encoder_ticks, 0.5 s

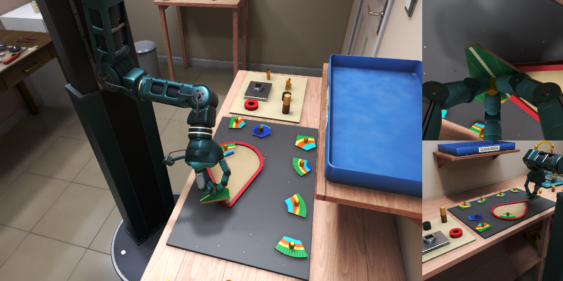R joints -22 -16 106 -46 -79 -79, 354 14 81, 27 2 -96, -36 93 -8, 9, tips 0 -13 152, 11 6 152, -10 6 152. Torso joints 836. Base. Camera 763 -339 723, -57 49 -66, 69 72 -6
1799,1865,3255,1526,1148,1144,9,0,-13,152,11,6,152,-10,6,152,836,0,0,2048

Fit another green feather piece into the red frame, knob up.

1805,1857,3275,1667,1340,777,0,0,-2,146,-3,-3,143,5,-3,142,836,0,0,2048
